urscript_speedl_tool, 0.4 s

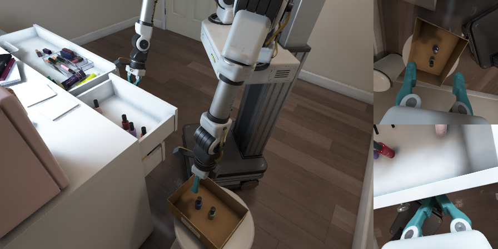R -216 571 794, -25 91 -34, -80 0 60, 0. L 76 604 364, 0 100 0, 60 0 80, 72. Camera 1252, 3 71 71, 100 -4 0

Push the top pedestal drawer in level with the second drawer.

speedl(in_tool([0.115, 0.000, 0.052, 0.00, 0.00, 0.00]), a=5) # right
rq_move(255) # right
speedl(in_tool([0.000, 0.000, 0.000, 0.00, 0.00, 0.00]), a=5) # left
rq_move(1) # left
